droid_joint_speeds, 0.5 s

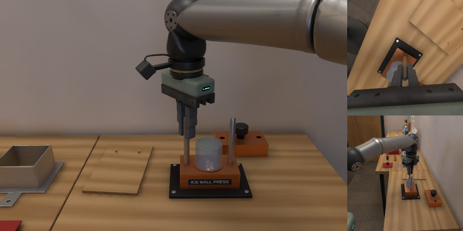R joints -10 32 37 66 -18 88 -84, 530 299 126, 0 0 -100, 79 61 0, 11. Torso joints 272. Base. Camera -30 305 409, 91 3 -40, 3 -100 -2

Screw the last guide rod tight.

[-0.19, -0.06, -0.33, 0.00, 0.18, -0.03, 1.97, 1.00, -0.001, 0.000, 0.000, 0.000]
